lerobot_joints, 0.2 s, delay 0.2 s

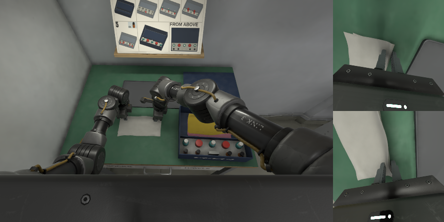R joints 61 -19 -126 26 -45 16 60, 527 61 15, -1 19 -98, 100 -2 -2, 16. L joints 22 2 -7 66 -17 -89 111, 535 232 14, -2 7 -100, 100 -3 -2, 16. Torso joints 922. Base. Head 0 60. Camera 116 0 801, 50 0 -86, 0 -100 0
{"right_j1.pos": 61.4, "right_j2.pos": -19.2, "right_j3.pos": -126.3, "right_j4.pos": 26.0, "right_j5.pos": -45.0, "right_j6.pos": 15.6, "right_j7.pos": 59.9, "right_grip.pos": 15, "left_j1.pos": 21.6, "left_j2.pos": 1.7, "left_j3.pos": -6.7, "left_j4.pos": 66.1, "left_j5.pos": -16.9, "left_j6.pos": -88.9, "left_j7.pos": 110.7, "left_grip.pos": 14, "t1.pos": 922.2, "forward.pos": 0.0, "left.pos": 0.0, "turn_left.pos": 0.0, "pan.pos": 0.0, "tilt.pos": 59.9}

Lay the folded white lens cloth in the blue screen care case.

{"right_j1.pos": 61.8, "right_j2.pos": -17.9, "right_j3.pos": -124.6, "right_j4.pos": 29.4, "right_j5.pos": -45.2, "right_j6.pos": 12.8, "right_j7.pos": 60.3, "right_grip.pos": 6, "left_j1.pos": 20.8, "left_j2.pos": 1.7, "left_j3.pos": -6.7, "left_j4.pos": 67.0, "left_j5.pos": -16.9, "left_j6.pos": -89.0, "left_j7.pos": 110.7, "left_grip.pos": 6, "t1.pos": 921.9, "forward.pos": 0.0, "left.pos": 0.0, "turn_left.pos": 0.0, "pan.pos": 0.2, "tilt.pos": 59.9}
